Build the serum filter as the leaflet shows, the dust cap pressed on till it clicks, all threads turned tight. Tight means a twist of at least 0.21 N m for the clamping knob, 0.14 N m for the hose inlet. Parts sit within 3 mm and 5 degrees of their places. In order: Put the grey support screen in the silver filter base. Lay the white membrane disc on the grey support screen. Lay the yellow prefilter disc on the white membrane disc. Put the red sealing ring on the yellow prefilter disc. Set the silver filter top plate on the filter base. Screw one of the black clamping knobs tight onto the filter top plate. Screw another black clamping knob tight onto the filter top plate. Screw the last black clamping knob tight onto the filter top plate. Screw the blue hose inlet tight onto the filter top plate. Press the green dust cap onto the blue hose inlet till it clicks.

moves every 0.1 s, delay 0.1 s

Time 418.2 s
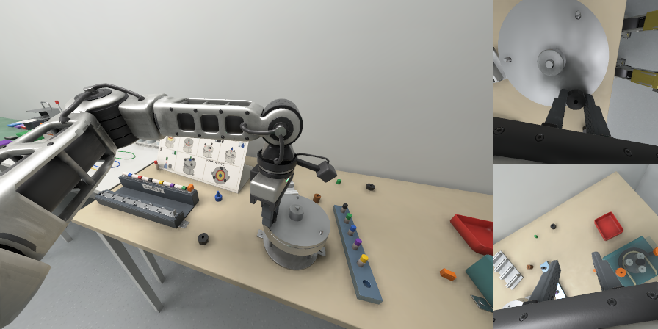C531 R608525303530582549581505442050e623513220 L513574312500600500448500414026e441520320 E519532

L501500501501552500500
L501500501501559500500
L500500501500559500500e499504501
L500500501500559499500
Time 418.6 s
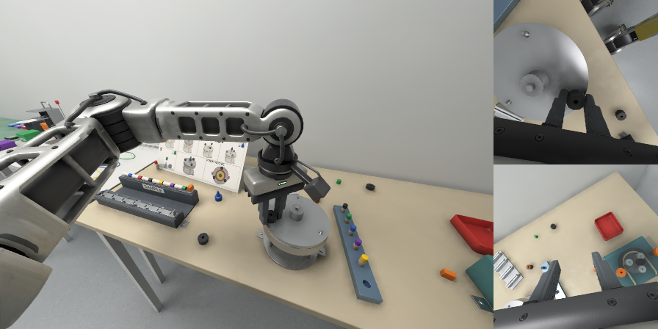C531 R608525303530582549581505442050e623513220 L513575312500600500404500472026e441523321 E519532

L500500501501559499500
L500500501500559499500
L500500501500559499500
L500500501500559499500
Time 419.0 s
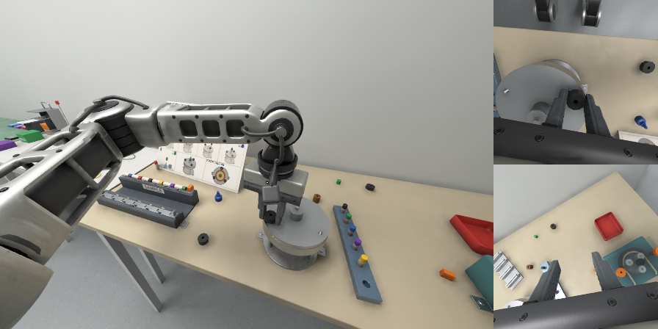C531 R608525303530582549581505442050e623513220 L513575312500600500417500555026e441525321 E519532

L500500501500559499500
L500500501500559499500
L500500501500559499500e499502500
L500500501500559500500
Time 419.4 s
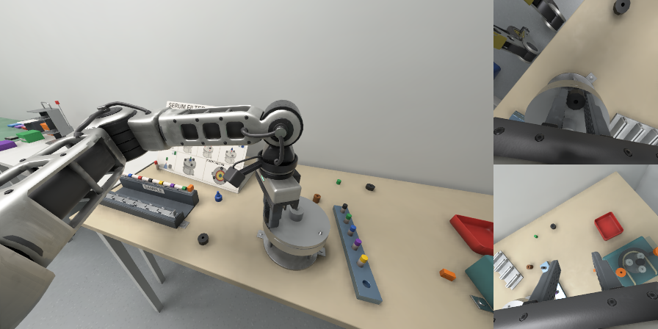C531 R608525303530582549581505442050e623513220 L513575312500600500489500599026e442528321 E519532

L500500501500559500500
L500500501500558500500
L500500501500558500500
L500500501500559499500
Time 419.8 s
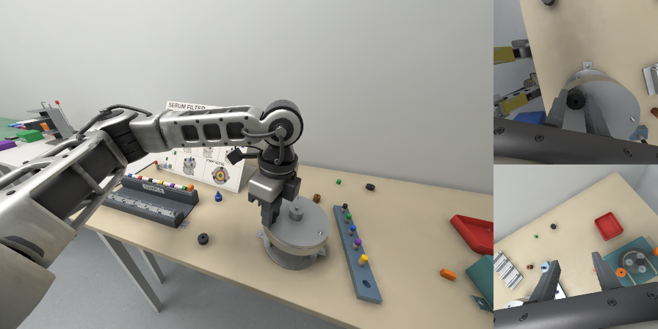C531 R608525303530582549581505442050e623513220 L513575312500600500568500573026e442529321 E519532

L500500501500559499500
L500500501500559499500
L500500501501559499500e499502500
L500500501501559499500
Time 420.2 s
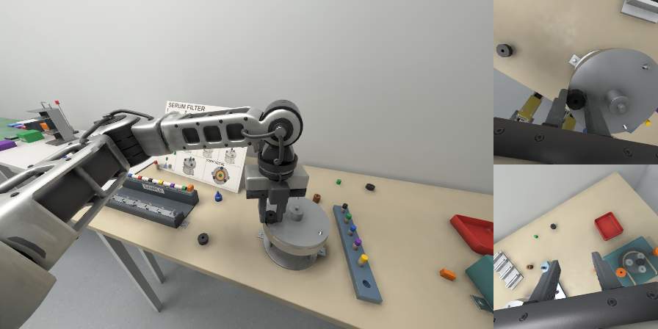C531 R608525303530582549581505442050e623513220 L513575312500600500600500495026e442531322 E519532

L500500501500559499500
L500500501500559500500
L500500501500559500500
L501500501500559499500
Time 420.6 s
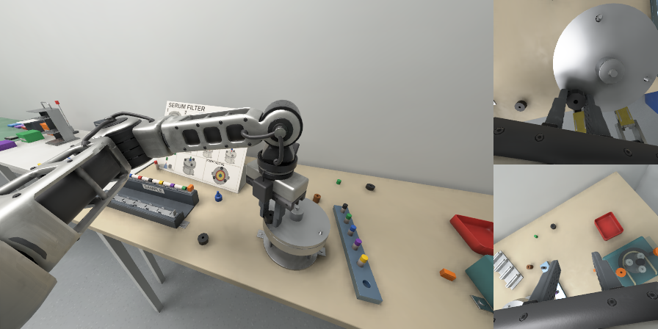C531 R608525303530582549581505442050e623513220 L513575312500600500560500420026e442532322 E519532

L501500501500548499500
L501500501500525500500
hold
hold
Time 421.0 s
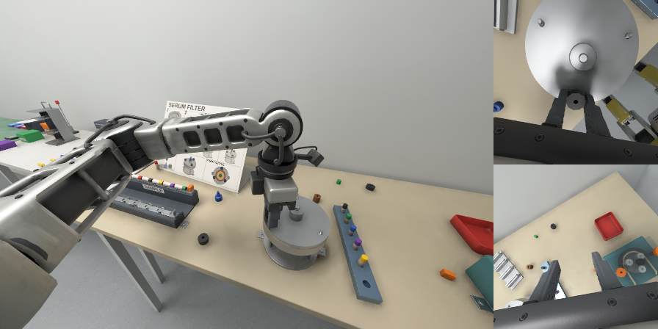C531 R608525303530582549581505442050e623513220 L513575312500600500510500400026e443534322 E519532

L500500500500500500500
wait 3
L500500500500500500510
hold
L500500500500499500500
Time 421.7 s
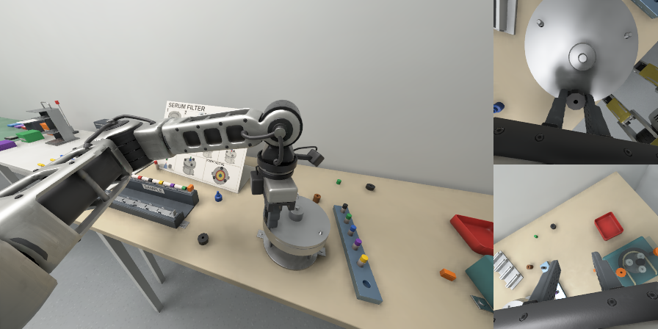C531 R608525303530582549581505442050e623513220 L513575312500600500509500400035e442534322 E519532

L500500500500482500500
L501500501500459500500
L501500501500445500500
L500500500500442500500
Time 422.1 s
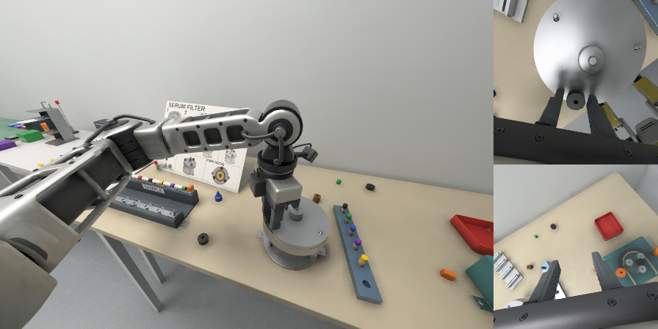C531 R608525303530582549581505442050e623513220 L513575312500600500537500407036e442534322 E519532

L500500500500441500500
L500500500500441500500
L500500500500441499500
L500500500500441499500
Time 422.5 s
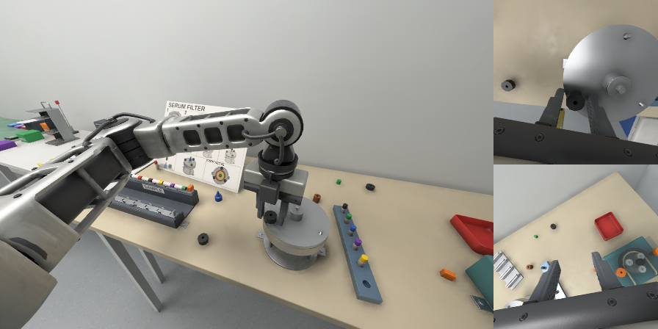C531 R608525303530582549581505442050e623513220 L513575313500600500595500468036e442533322 E519532

L500500500499441500500e497495500
L500500500499442500500
L500500500500442500500
L500500500500441500500
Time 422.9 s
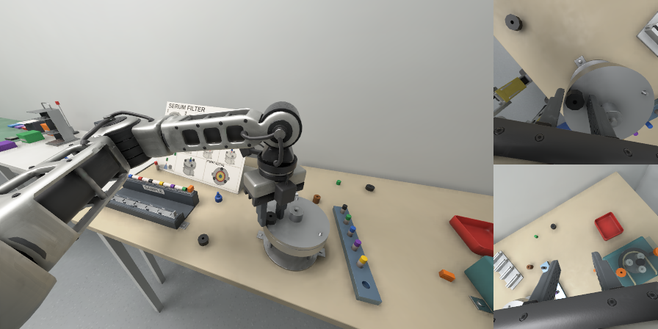C531 R608526303530582549581505442050e623513220 L513576313500600500586500552036e442532322 E519532

L500500500500441500500
L500500500500441500500
L500500500500441500500e500493499
L500500500499441500500
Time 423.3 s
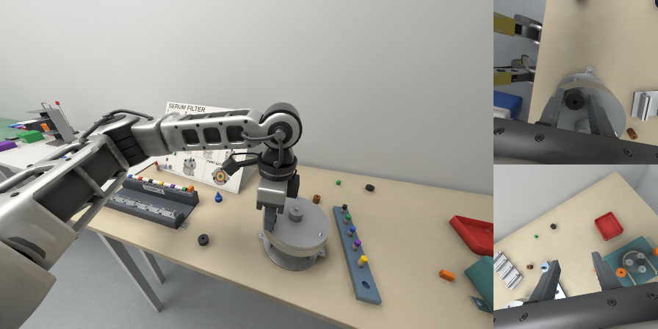C531 R608526303530582549581505442050e623513220 L513576313500600501516499599036e442531322 E519532

L500500500499441500500
L500499500500441500500
L500500500500441500500
L500500500500442500500
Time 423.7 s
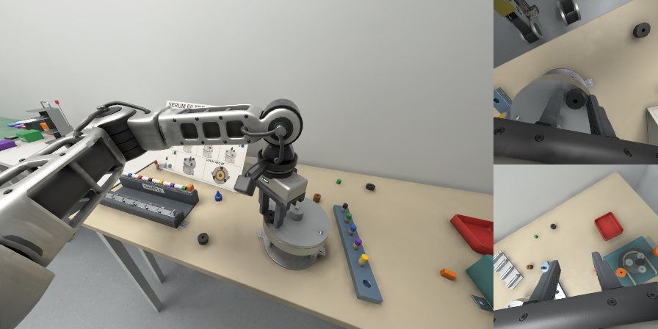C531 R608525303530582549581505442050e623513220 L513574313500600500434500575036e441527321 E519532

L500500500500442500500
L500500500500441500500
L500500500500441500500
L500500500499441500500
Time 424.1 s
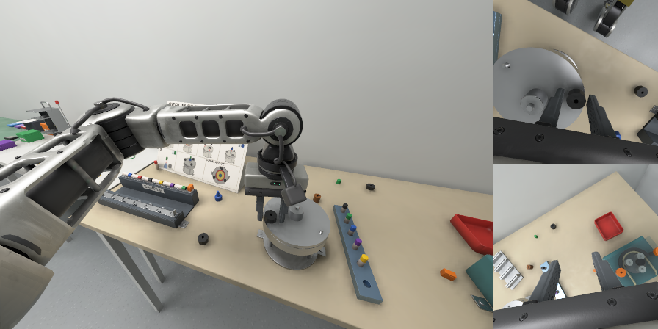C531 R608525303530582549581505442050e623513220 L513575313500600500400500499036e441526321 E519532

L500500500499441500500e499492499
L500500500500442500500
L500500500500459500500
L500500500500482500464
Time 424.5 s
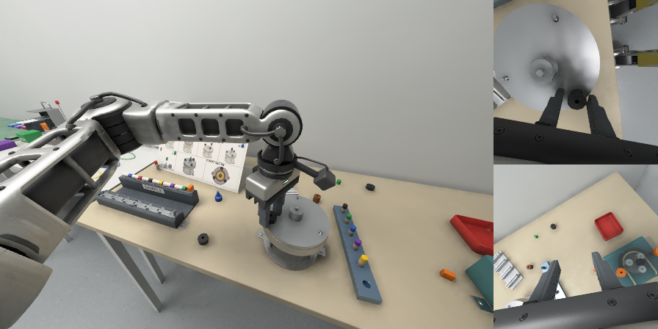C531 R608525303530582549581505442050e623513220 L513575313501600500436501423036e441523321 E519532

hold
hold
L501500501500500500500
L501500501500501500500
L501500501500517500500
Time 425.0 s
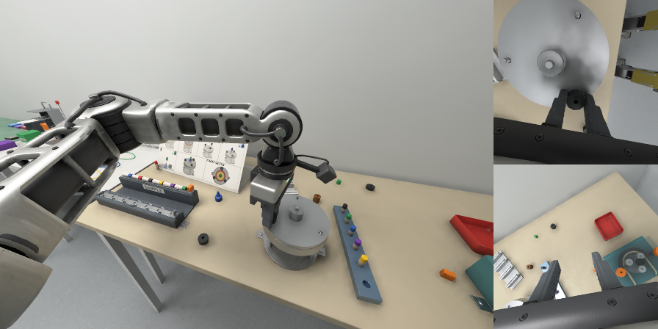C531 R608525303530582549581505442050e623513220 L513575312500600500449500414027e441523321 E519532

L501500501500541500500
L501500501501555500500
L501500501501559500500
L500500501501560500500
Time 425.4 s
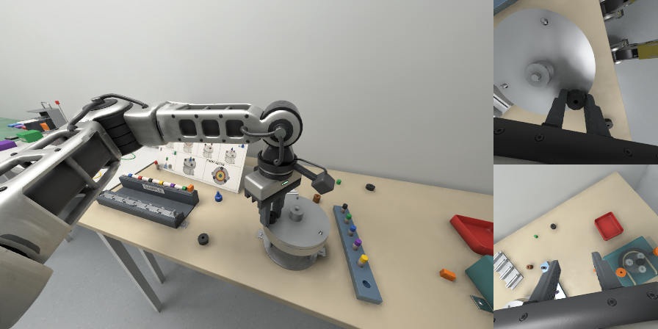C531 R608525303530582549581505442050e623513220 L513575312500600500415500447027e441525321 E519532

L500500501501561500500
L500500501501560499500
L500500501500559499500
L500500501500559499500
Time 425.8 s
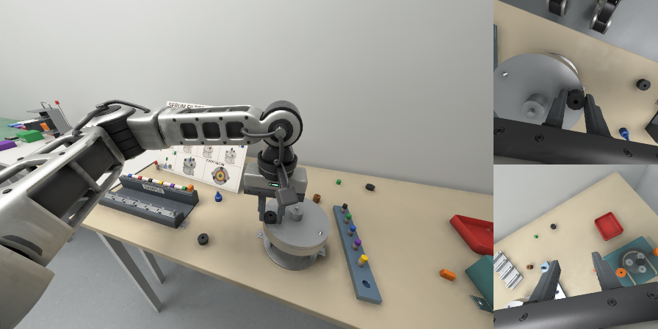C531 R608525303530582549581505442050e623513220 L513575312500600500405500532027e441527321 E519532

L500500501500559499500e499502500
L500500501500559499500
L500500501500559499500
L500500501500559499500
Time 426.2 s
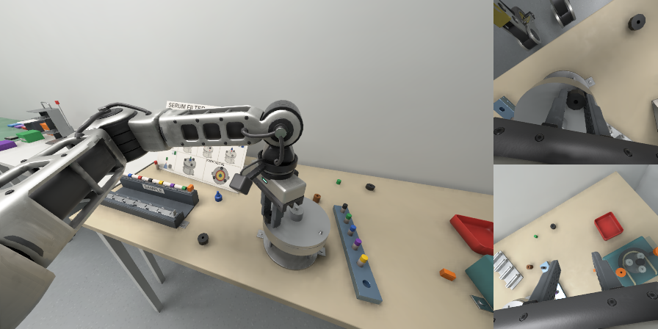C531 R608525303530582549581505442050e623513220 L513575312500600500463500593027e442528321 E519532

L500500501500559499500
L500500501500559500500
L500500501500560500500
L500500501500560500500
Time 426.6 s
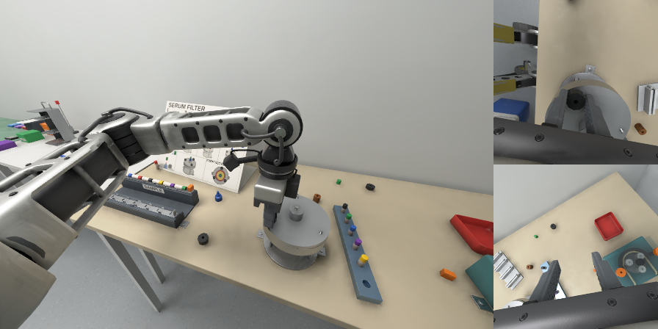C531 R608525303530582549581505442050e623513220 L513575312500600500547500588027e442531322 E519532

L500500501500560500500e499500500
L500500501500560500500
L500500501500560500500
L501500500500560500500
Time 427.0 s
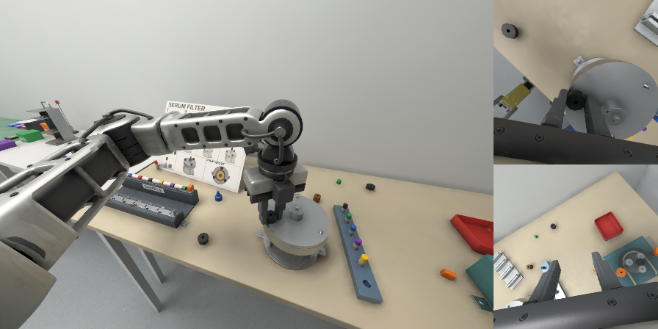C531 R608525303530582549581505442050e623513220 L513575313500600500598500521027e442531322 E519532

L500500500500560500500
L500500500500561500500
L500500500500561500500
L499500500500562500500
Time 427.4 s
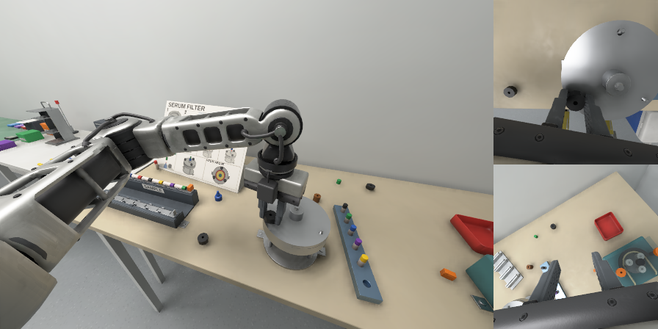C531 R608525303530582549581505442050e623513220 L513575313500600500580500440026e442533322 E519532

L499500500501560500500
L499500500501543500500
L499500501500521500500
hold
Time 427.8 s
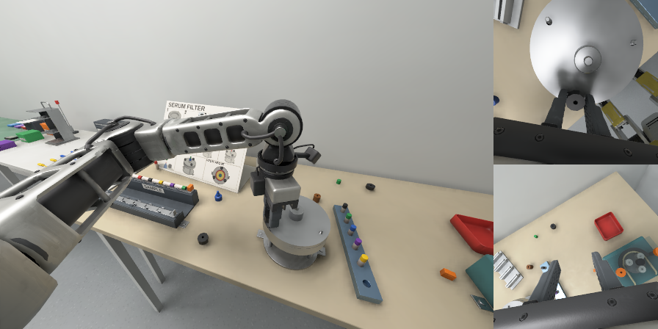C531 R608525303530582549581505442050e623513220 L513575312500600500515500401027e443534322 E519532

hold
hold
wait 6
L500500501500500500514
L500498500
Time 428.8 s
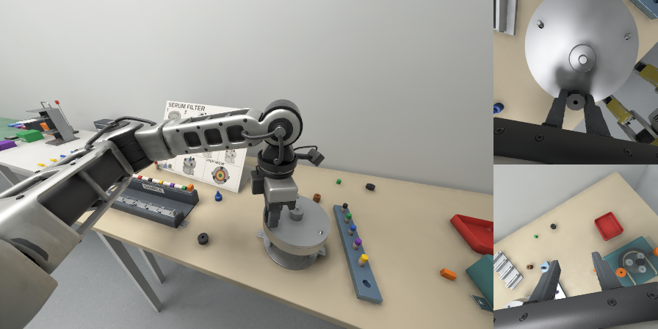C531 R608525303530582549581505442050e623513220 L513575312500600500509500400026e443535322 E519532

L500489500500499500500
L498480500500495500500e499482499
L489483501500481500500e487475497
L478492502500465500504e475483496
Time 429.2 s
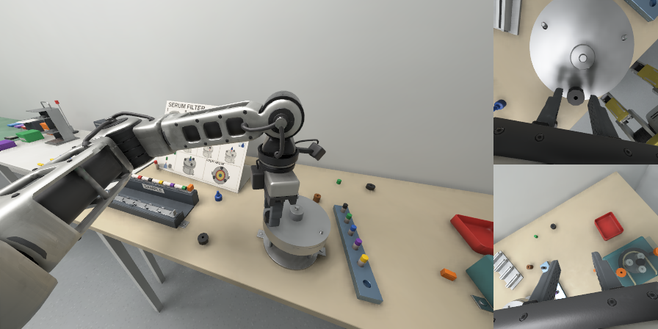C531 R608525303530582549581505442050e623513220 L513570312500600500512500401040e443531322 E519532

L471501503500453500500e469494495
L469506503499448500500e467501494
L468508503499446500500e466503492
L468509503500445500504e466502490
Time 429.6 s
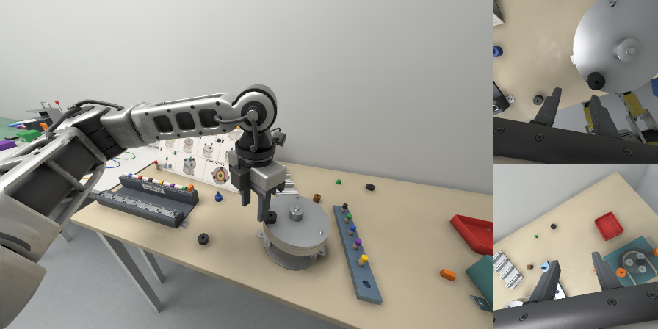C531 R608525303530582549581505442050e623513220 L501570314500600500568500427044e430527320 E519532

L468509503500445500500e467502488
L469509503499445500500e469504487
L471513502499445501500e471505487
L474518502500445501500e474506487
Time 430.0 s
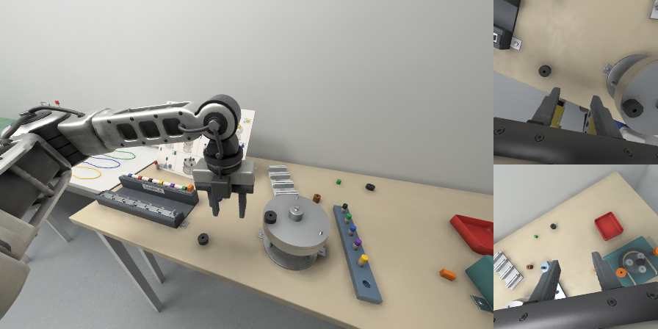C531 R608525303530582549581505442050e623513220 L488574315501600500600499500048e416529315 E519532

L477522502500445500500e478508487
L479525502500446500500e478509487
L480527502499446500500
L482525502500448500500
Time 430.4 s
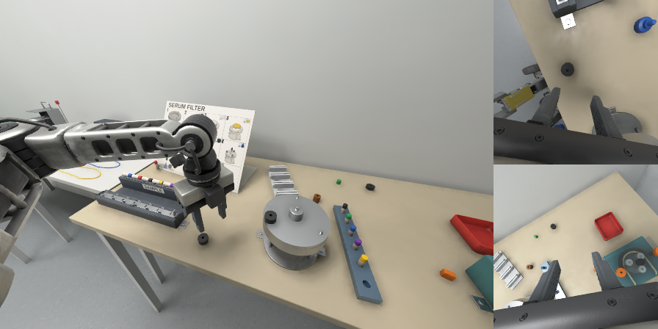C531 R608525303530582549581505442050e623513220 L477583316500600500569500572048e405532309 E519532

L486520501500459501500
L490513501500473501500
L495506501500486500500
hold
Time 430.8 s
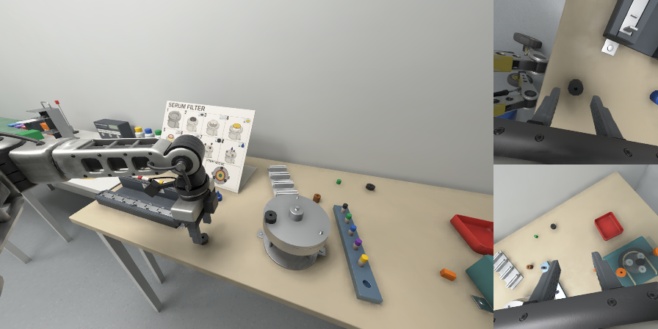C531 R608525303530582549581505442050e623513220 L471591316500600500515500599048e400535305 E519532

hold
hold
L500505499500507500496
L500511499500514500491
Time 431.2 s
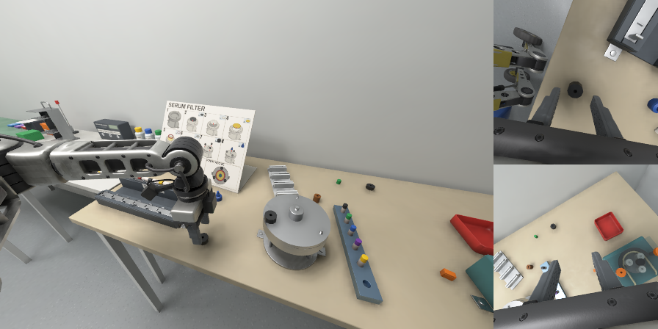C531 R608525303530582549581505442050e623513220 L471592316500600500511500599048e399536305 E519532

L500516499500513500500
L500517500500509500500
L500514500500505500500
L500509500
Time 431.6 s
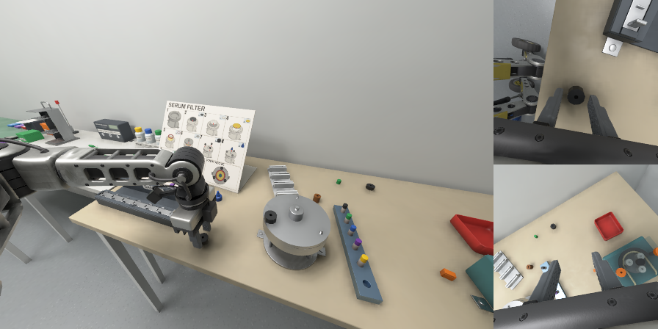C531 R608525303530582549581505442050e623513220 L471598316500600500528500596039e400538305 E519532

L500504500
hold
hold
L500500500500500500460
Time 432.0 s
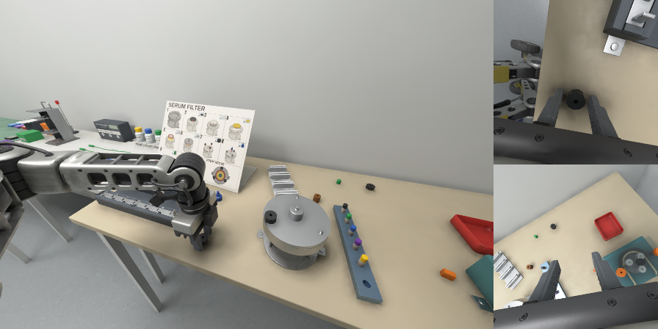C531 R608525303530582549581505442050e623513220 L471600316500600500529500596039e400539305 E519532

hold
hold
hold
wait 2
L500492500500496500500
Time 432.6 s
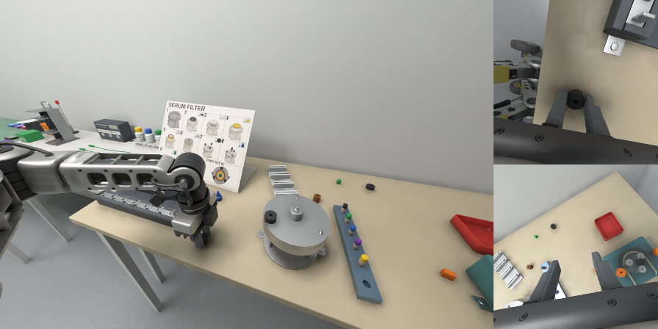C531 R608525303530582549581505442050e623513220 L471600316500600500529500596026e400539305 E519532

L501483500500492500500
L503471500500485500500e501487502
L506463501500478500500e506484504
L515464504500468500500e513484510
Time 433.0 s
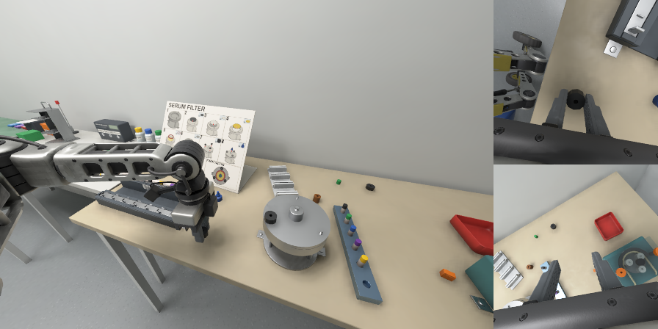C531 R608526303530582549581505442050e623513220 L472592316500600500513500599026e400537305 E519532

L525470506499458500500
L532474508499451501500
L536477508500447500500
L538479509501445500500
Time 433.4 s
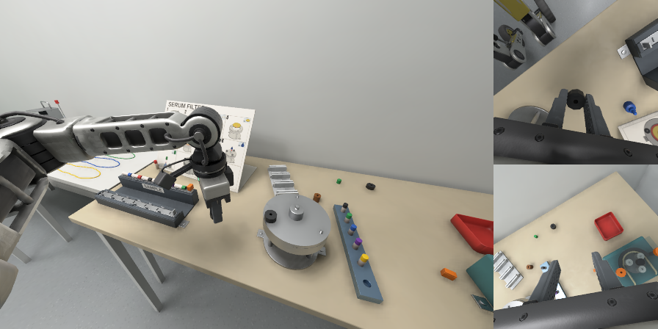C531 R608524303530582549581505442050e623513220 L483578319500600499451500587026e409529311 E519532

L539479509500445500500
L539478509500445500500e537480511
L538478509500445500500
L538479509500445500500
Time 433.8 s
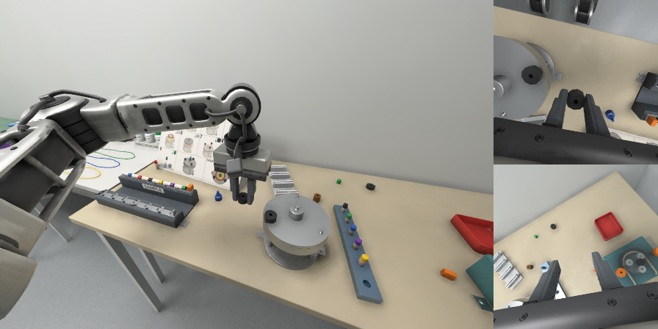C531 R608525303530582549581505442050e623513220 L499569323500600500403500524026e426523318 E519532

L538482508500446500500
L539487509501446500500
L540493509501445500500
L541501510500445500500
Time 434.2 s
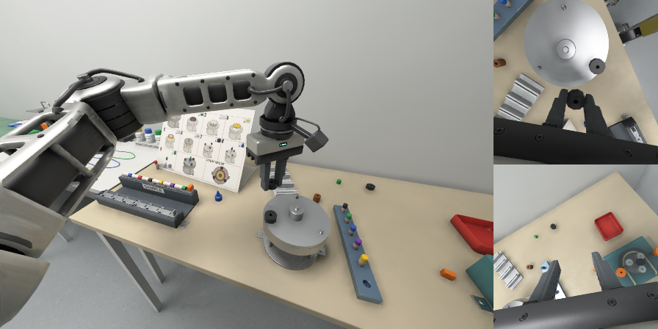C531 R608525303530582549581505442050e623513220 L516562326500600500415500447026e443516319 E519532

L540506509500448500500
L531506507500460500500
L521504505501473499500
L510502503501486499500
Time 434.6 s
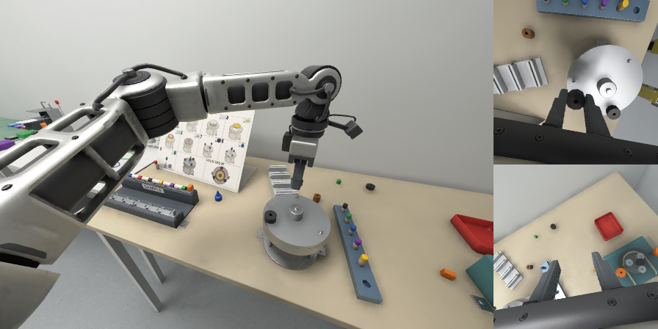C531 R608525303530582549581505442050e623513220 L531563330499600500466499406026e459514318 E519532

L503501501
hold
L500500500500500500500
L499501500
L499506500
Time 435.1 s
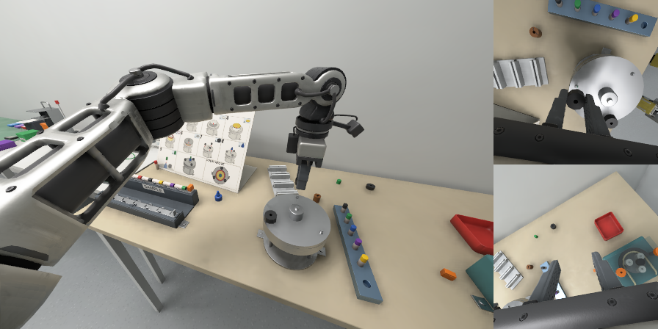C531 R608525303530582549581505442050e623513220 L533564330500600500474500403026e462514317 E519532

L500511500
L500517499499500500500
L500519499
L500516500
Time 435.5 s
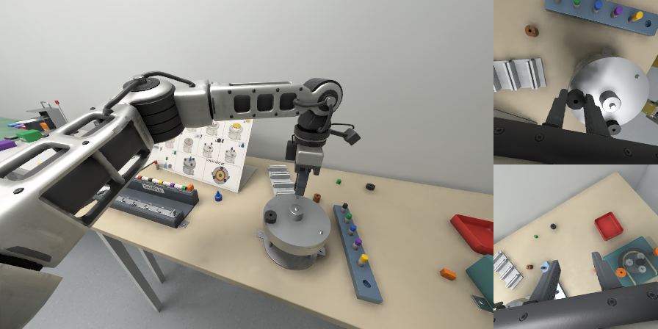C531 R608525303530582549581505442050e623513220 L533569330500600500474500403026e462516318 E519532

L500510500
L500506500
L500503500
hold
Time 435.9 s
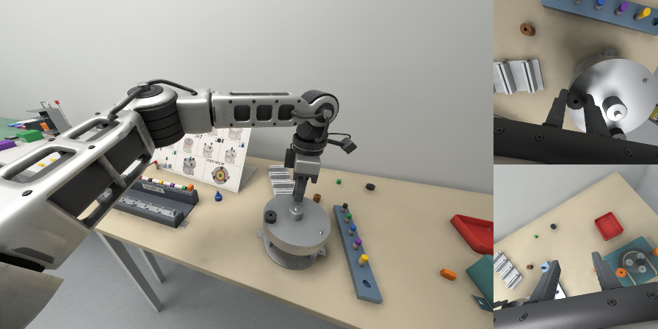C531 R608525303530582549581505442050e623513220 L533573330500600500474500403026e461519319 E519532

L500501500500504500500
L500501500500524500500
L500501500500546500500
L500501500500557500500
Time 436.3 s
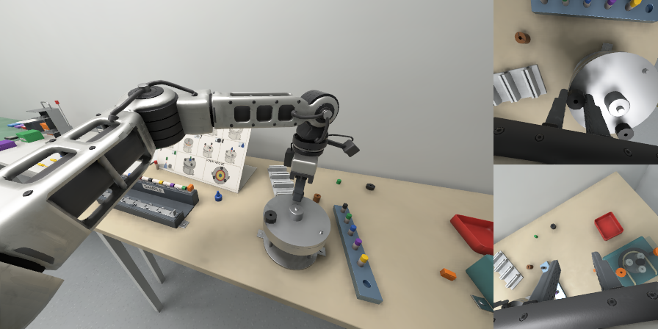C531 R608525303530582549581505442050e623513220 L533574330500600500452500412026e461519319 E519532

L500501500500559499500
L500501500500559499500
L500501500500559499500
L500501500500559499500
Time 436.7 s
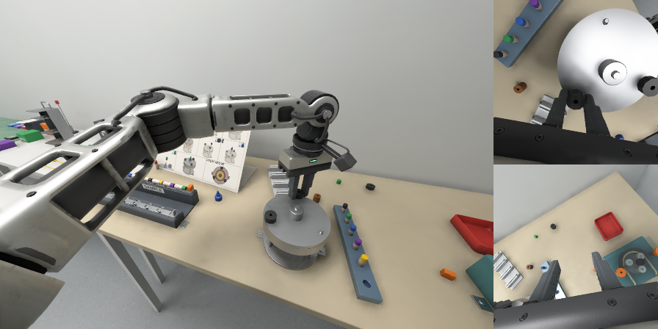C531 R608525303530582549581505442050e623513220 L533574330500600500402500479026e461522319 E519532

L500501500500559499500
L500501500500559499500
L500501500500559499500
L500501500500559499500
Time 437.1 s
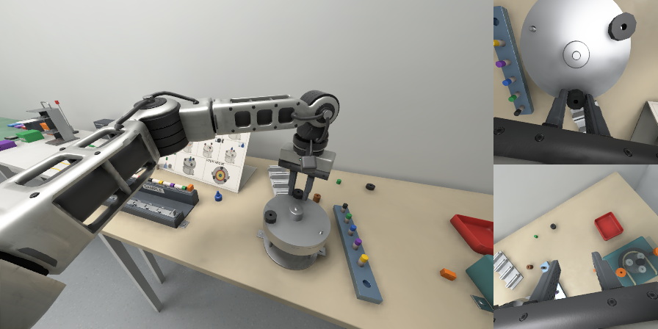C531 R608525303530582549581505442050e623513220 L533574330499600500421500562026e462524319 E519532

L500501500500559499500
L500501500500558499500
L500501500500558499500e499502501
L499501500499559499500
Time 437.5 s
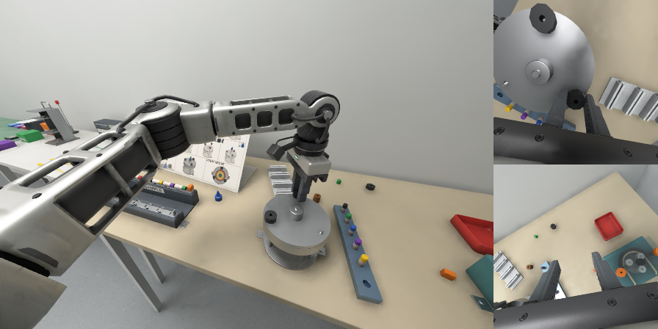C531 R608525303530582549581505442050e623513220 L533574330500600500496500600026e462525320 E519532

L499501500499559499500
L499501500500559499500
L499501500500559500500
L499501500500559500500
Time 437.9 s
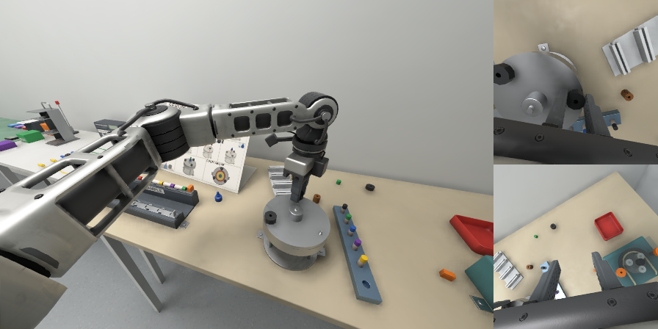C531 R608526303530582549581505442050e623513220 L533574330500600500574500568026e461527320 E519532

L499501500500559500500
L499501500500559500500
L499501500500559500500
L499501500500559499500
